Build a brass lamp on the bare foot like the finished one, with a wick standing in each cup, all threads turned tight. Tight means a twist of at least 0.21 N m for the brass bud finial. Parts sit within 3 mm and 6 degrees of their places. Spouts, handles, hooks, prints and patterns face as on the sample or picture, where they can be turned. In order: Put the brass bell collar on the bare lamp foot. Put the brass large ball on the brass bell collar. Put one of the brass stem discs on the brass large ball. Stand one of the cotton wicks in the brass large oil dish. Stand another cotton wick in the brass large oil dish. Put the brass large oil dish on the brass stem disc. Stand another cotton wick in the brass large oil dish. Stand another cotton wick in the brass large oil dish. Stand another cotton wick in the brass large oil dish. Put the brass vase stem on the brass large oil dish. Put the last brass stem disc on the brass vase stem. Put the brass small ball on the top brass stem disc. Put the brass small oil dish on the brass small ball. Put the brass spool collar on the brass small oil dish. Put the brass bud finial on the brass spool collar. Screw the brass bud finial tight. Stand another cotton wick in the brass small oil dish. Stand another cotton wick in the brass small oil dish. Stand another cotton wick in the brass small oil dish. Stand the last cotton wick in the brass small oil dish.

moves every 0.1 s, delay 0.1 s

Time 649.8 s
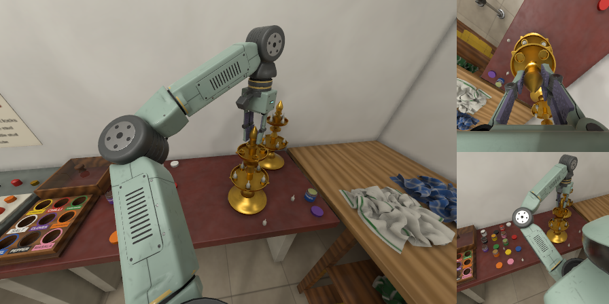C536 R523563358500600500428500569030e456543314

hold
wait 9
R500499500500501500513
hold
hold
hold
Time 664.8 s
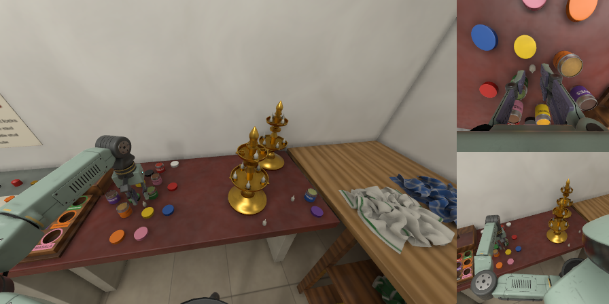C535 R413629349500600500406500466029e407573259

R500516501
R500512500
R500508500
hold
hold
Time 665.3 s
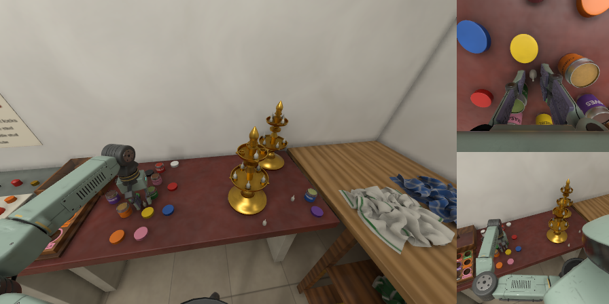C535 R413637350500600500406500466029e407577259

hold
R500500500500500500481
hold
hold
hold
hold
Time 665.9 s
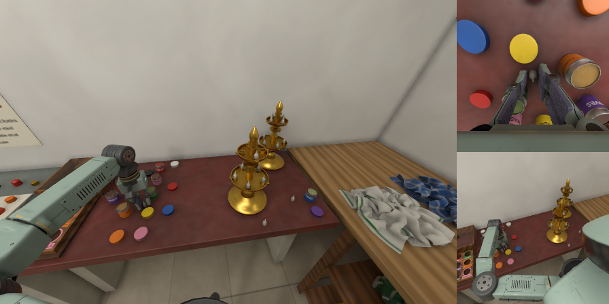C535 R413637350500600500406500466018e407577259

hold
R500494500
R500483500500500500497
R501470500
R502456500
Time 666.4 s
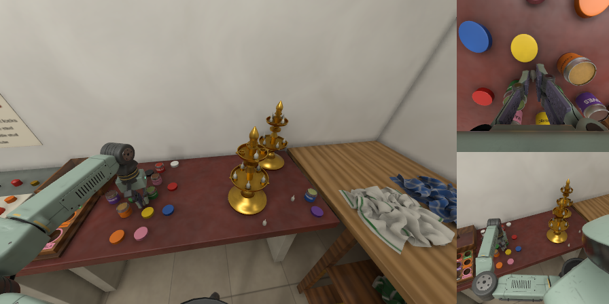C536 R413634350500600500406500466011e407576259

R507452500500497500500
R516451501499494500500
R528459502499491500500
R538466503500487500500
R544470503500485500500
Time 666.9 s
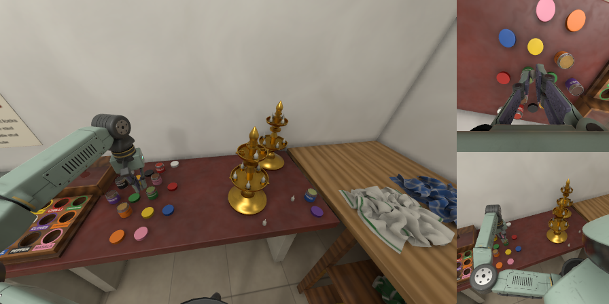C535 R420609350500600500409500458010e409563261

R546473503500484500500
R546474503500484499500
R545475503500484499500
R546474503500484500500
R546474503499484500500
